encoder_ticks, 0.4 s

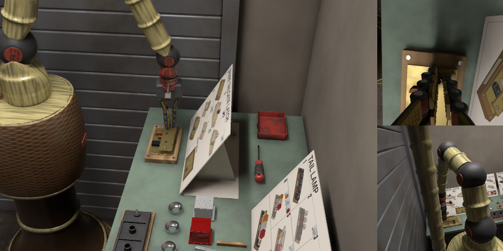R joints -10 18 40 98 0 23 -85, 511 85 64, 0 0 -100, 100 9 0, 7. Torso joints 260. Base. Camera 646 -1299 1078, -4 80 -59, 100 5 0
1934,2250,2509,3166,2048,2312,1079,7,260,0,0,2048

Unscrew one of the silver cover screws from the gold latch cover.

1933,2246,2510,3166,2050,2312,480,5,260,0,0,2048
